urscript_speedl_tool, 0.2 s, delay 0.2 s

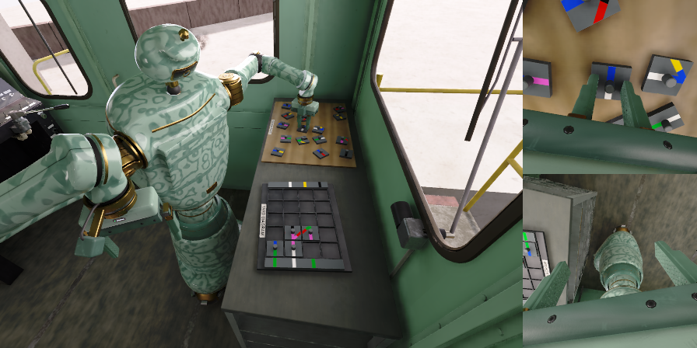R -247 412 250, 0 100 1, -96 1 -28, 110. L 166 630 976, 1 100 0, 86 -1 -51, 30. Base. Camera 662, -3 69 72, 100 5 0

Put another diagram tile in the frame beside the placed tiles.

speedl(in_tool([0.000, 0.000, 0.000, 0.00, 0.00, 0.00]), a=5) # right
rq_move(0) # right
speedl(in_tool([0.000, 0.000, 0.000, 0.00, 0.00, 0.00]), a=5) # left
rq_move(255) # left
set_base([0.000, 0.000, 0.00])
